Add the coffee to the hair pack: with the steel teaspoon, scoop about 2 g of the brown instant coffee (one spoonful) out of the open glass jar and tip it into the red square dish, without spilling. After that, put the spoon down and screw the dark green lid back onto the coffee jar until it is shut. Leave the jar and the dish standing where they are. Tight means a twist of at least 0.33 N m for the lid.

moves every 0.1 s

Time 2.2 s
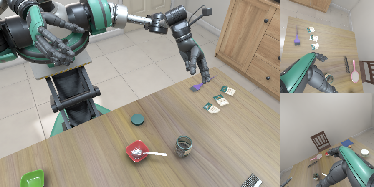C546 R456571369586551498496502400096t515488623i521606624m504606625r487607622l472604602e358589350 L548618381504546411440430461096t515512623i523394624m506394625r490460566l479461560e523622485

L456557445499498522500e491530454
L453547450500499519500e488524457
L454539458501499516500e488519463
L459529467501499512500e489514470
L468521477501500508500e491510478
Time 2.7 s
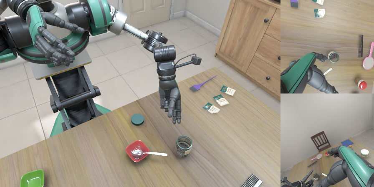C546 R456571369586551498497502400096t515488623i521606624m504606625r487607622l472604602e358589350 L527640359492545411466415460096t515512623i523394624m506394625r490460566l479461560e518634464

L480511486501500504500e494505486
L491505495501500502500
hold
hold
hold
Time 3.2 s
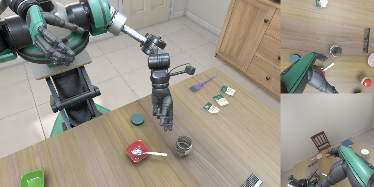C546 R456571369586551498497502400096t515488623i521606624m504606625r487607622l472604602e358589350 L520644354490546412471414458096t515512623i523394624m506394625r490460566l479461560e516636461

hold
L500502500t500498500i500505501m500502500
L500504499t500493501i500510501m500507500
L500509499t500488501i501514501m500512500
L499512498t500486501i501512500m500512500
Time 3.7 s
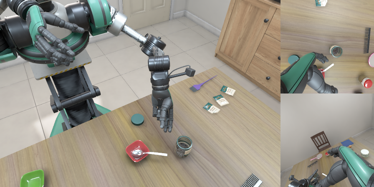C546 R456571369586551498497502400096t515488623i521606624m504606625r487607622l472604602e358589350 L520647353490546412471414458082t515503624i524407626m506403625r490460566l479461560e516636461

L499516498t500488500i500511500m500512500
L499517497t500488500i500511500m500512500
L499517498t500487500i500512500m500512500
L499516497499500500500t500487500i500511500m500512500
L500514497t500489500i500512500m500512500
